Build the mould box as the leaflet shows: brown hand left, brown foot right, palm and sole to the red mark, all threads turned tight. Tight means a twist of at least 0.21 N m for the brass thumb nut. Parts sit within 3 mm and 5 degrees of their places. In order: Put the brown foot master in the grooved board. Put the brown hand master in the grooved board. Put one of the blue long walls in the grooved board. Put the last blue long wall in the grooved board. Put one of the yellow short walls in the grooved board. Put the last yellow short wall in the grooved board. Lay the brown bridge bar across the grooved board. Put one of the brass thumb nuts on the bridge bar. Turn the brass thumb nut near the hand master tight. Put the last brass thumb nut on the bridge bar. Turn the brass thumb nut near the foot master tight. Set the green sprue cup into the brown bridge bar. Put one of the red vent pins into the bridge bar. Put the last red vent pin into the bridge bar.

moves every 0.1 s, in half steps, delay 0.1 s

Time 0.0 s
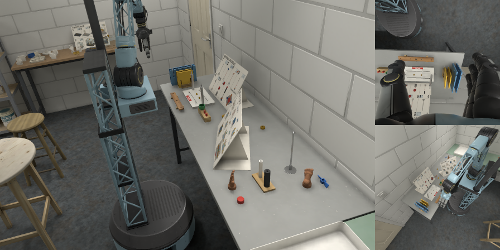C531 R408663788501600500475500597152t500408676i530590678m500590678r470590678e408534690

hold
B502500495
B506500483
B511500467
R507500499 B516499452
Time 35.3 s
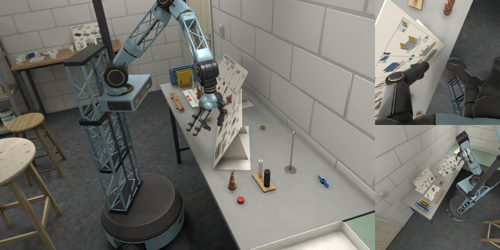C531 R512694562503600494411500454040t500467676i530625657m500530678r470625657e475565659

R545532363497556497500e567602417
R545540369496554499500
R544548382496552499500
R535550410496540496500
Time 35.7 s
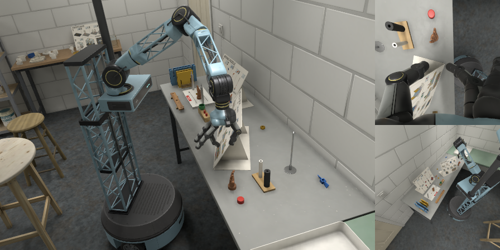C531 R521701532499600492400498496040t500467676i530625657m500530678r470625657e490588640

R523548441496524496500
R512546472497512497500
R507548490
R503550497e511530497
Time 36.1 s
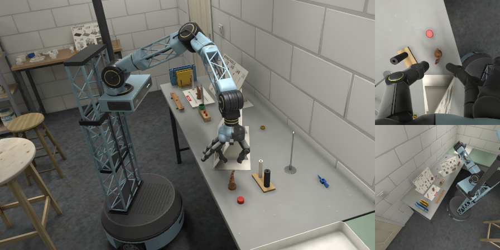C531 R527712518497600491402499518040t500467676i530625657m500530678r470625657e495603627

R500548500e510526499
R500532503499500499500
hold
hold
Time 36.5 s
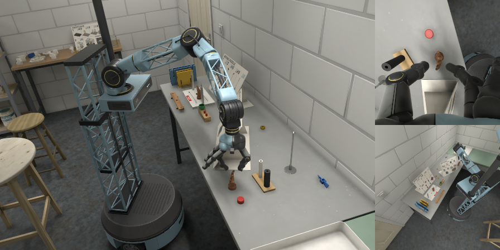C531 R527722517498600490402500519040t500467676i530625657m500530678r470625657e497609626

hold
hold
hold
hold
R494510511500508500500
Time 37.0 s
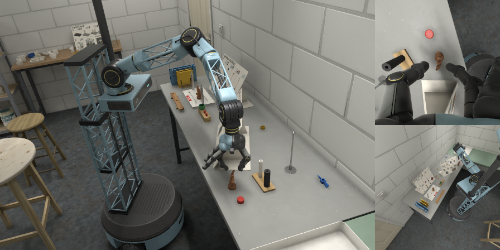C531 R527722517498599490402500519040t500467676i530625657m500530678r470625657e497609626

R490524521500516500500
R491542520500514500500
R497554508
R499560501
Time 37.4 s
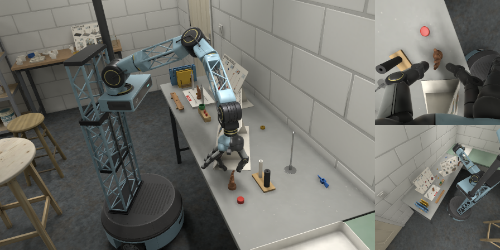C531 R526727521498599490404500526040t500467676i530625657m500530678r470625657e498610628

R500556500t500501500m500499500
R499542501t500505500m500495500e507530496
R499530501
R500514500t500505500m500495500
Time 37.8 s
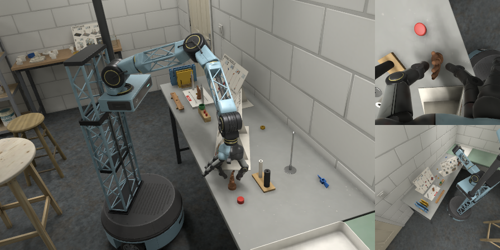C531 R525739521497600490404500527038t500468676i530625657m500529678r470625657e500617627

Rt500505500m500495500
Rt500505500m500495500
Rt500501500m500498500
Rt500506498i500496503m500491497r500496503
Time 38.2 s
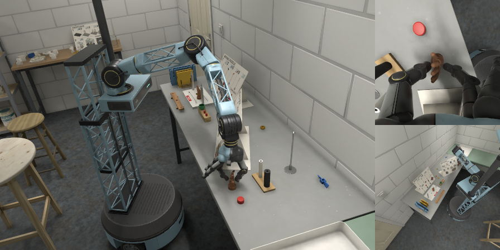C531 R525740521497600490404500527025t500474676i530625657m500523678r470625657e500618626

Rt500502500i500501500m500498500r500500501
R500502500t500504501i500501499m500497501r500501499
R500504500t500503501m500498501
Rt500504501m500496501
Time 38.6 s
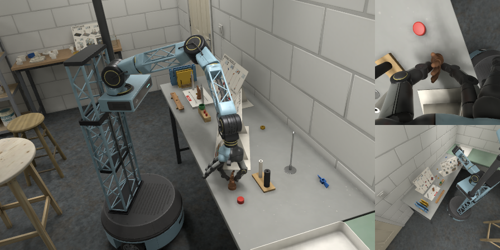C531 R525740521498599490404500527018t500478675i530624657m500519678r470623658e500618626

Rt500505500m500499500
Rt500504498i500498502m500493497r500499501
Rt500509496i500494505m500485493r500495505
Rt500513494i500493506m500478490r500493506
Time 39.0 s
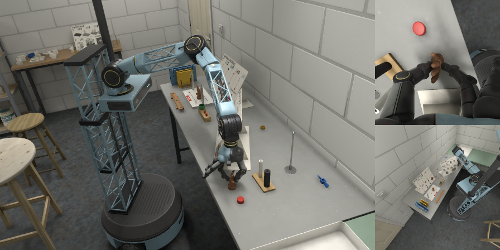C531 R525741521498599490404500527014t500480676i530624657m500518678r470624657e500619626

Ri500492506r500493506
R500488500t500513494i500492506m500479491r500492506
R500452500i500492506r500492506
R499424501t500513495i500492505r500492506
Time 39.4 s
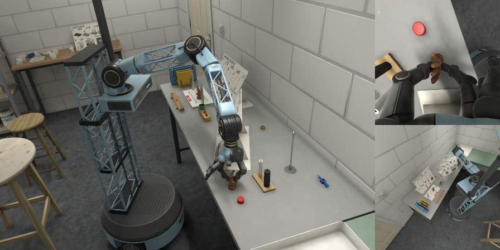C531 R525740521497600490404500527012t500481675i530615664m500516677r470617664e500618626

R499426504i500492505r500492505
R497438511501496501500i500492505r500492505
R493432524501490501500i500492505r500494504e491454531
R484416544501480501500i500492504r500493504
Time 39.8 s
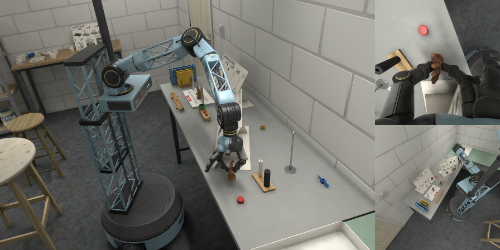C531 R525725522498600490403500526012t500481675i530606670m500516677r470606671e497608629

R472408575501468504500i500493504r500496502
R464408603503456506500i500494503r500498501
R458418623504448507500r500498501e450392594
R455432634507444507500e441398597
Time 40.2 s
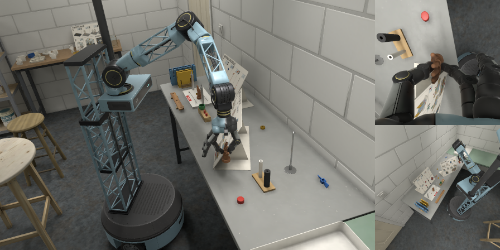C531 R520707537498600491400499503012t500481675i530597675m500516677r470601674e491589644

R456444641507440507500
R456452647507438507500
R459460650506438506500
R460466648506438506500
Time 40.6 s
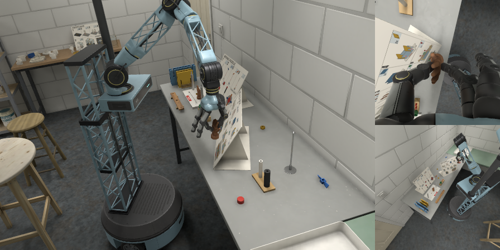C531 R510694567498600494409496459012t500481675i530595676m500516677r470599675e475566664

R463472645506438506500e403428567
R466476643506438506500
R469482643506440506500
R472484640507442504500
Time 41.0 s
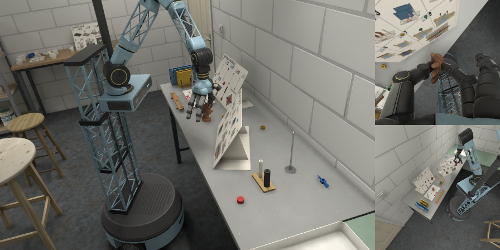C531 R502688599498600496437496422012t500481675i530595676m500516677r470599675e453548679

R475486640506442503500
R475490643506440503500
R476492647506438503500
R479494653507436501500e422472506
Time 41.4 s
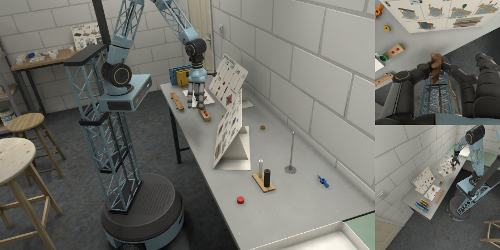C531 R496685629498600498478497403012t500481675i530595676m500516677r470599675e431537684

R480496657507436501500
R480500662507434501500
R484502661508434500500
R489506660508434500500
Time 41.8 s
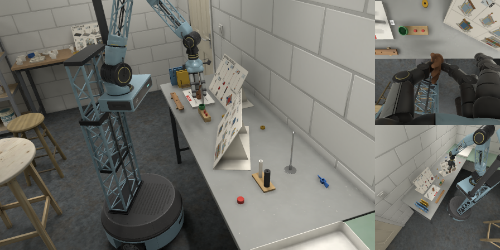C531 R491684664497600500527501404012t500481675i530595676m500516677r470599675e415532685

R490508661507434499500e488504528
R491512663507434499500e495510538
R493516661509434497500e505516542
R498520658509436497500e514522548
